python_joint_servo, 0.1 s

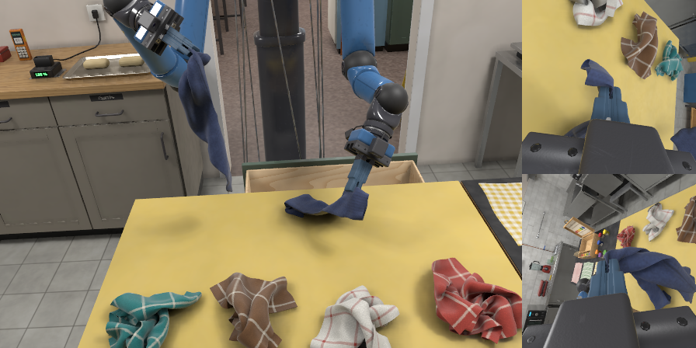R joints 22 22 126 64 -98 19, 557 -190 1255, 61 72 -34, 32 -62 -72, 3. L joints 3 11 92 33 -65 5, 639 136 949, 61 -46 -64, -1 -82 57, 3. Torso joints 741. Base. Camera 1493 -18 1547, -84 -4 -54, -1 100 -7
right.servo_j([0.376, 0.377, 2.207, 1.116, -1.704, 0.339])
right.gripper.move(0.003)
left.servo_j([0.055, 0.191, 1.612, 0.574, -1.133, 0.083])
left.gripper.move(0.003)
torso.move(0.741)
base.move(0.000, 0.000, 0.000)

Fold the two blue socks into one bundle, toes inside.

right.servo_j([0.376, 0.376, 2.209, 1.116, -1.703, 0.339])
right.gripper.move(0.000)
left.servo_j([0.052, 0.121, 1.813, 0.506, -1.179, 0.140])
left.gripper.move(0.000)
